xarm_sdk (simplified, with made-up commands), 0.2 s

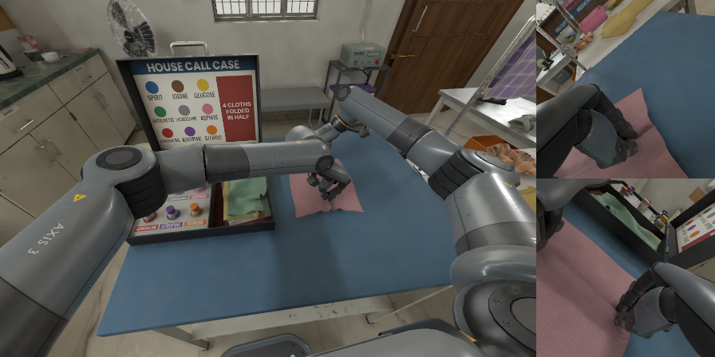R 639 -297 25, 0 0 -100, 7 100 0, 0, tips 18 40 124, 24 54 124, 6 46 124, -14 42 56. L 471 -281 26, -1 -1 -100, 6 100 -1, 0, tips 16 -32 123, 23 -46 123, 6 -49 122, -14 -43 56. Base. Head -11 46. Camera 129 -16 500, 68 -14 -72, -20 -98 0
right.set_servo_cartesian([639.2, -296.8, 25.2, -179.9, 0.1, 176.1])
right.set_gripper_position(0)
right.move_thumb(17.7, 39.6, 123.8)
right.move_index(24.1, 53.9, 123.9)
right.move_middle(5.6, 46.4, 123.7)
right.move_ring(-13.5, 42.3, 56.4)
left.set_servo_cartesian([471.1, -281.0, 25.6, -179.7, -0.5, 176.5])
left.set_gripper_position(0)
left.move_thumb(16.1, -32.2, 123.0)
left.move_index(23.4, -45.8, 123.2)
left.move_middle(5.6, -48.7, 121.6)
left.move_ring(-13.5, -42.6, 56.1)
base.move(0.0, 0.0, 0.0)
head.move(-11.5, 45.8)

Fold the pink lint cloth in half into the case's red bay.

right.set_servo_cartesian([639.3, -297.2, 31.1, -180.0, 0.1, 176.1])
right.move_thumb(18.9, 56.1, 117.4)
right.move_index(23.3, 46.9, 121.2)
right.move_middle(5.6, 40.1, 120.3)
right.move_ring(-13.4, 42.4, 56.2)
left.set_servo_cartesian([470.7, -281.0, 30.7, -179.7, -0.5, 176.6])
left.move_thumb(18.7, -46.6, 118.8)
left.move_index(22.9, -40.5, 120.9)
left.move_middle(5.6, -47.4, 120.9)
left.move_ring(-13.3, -41.9, 56.8)
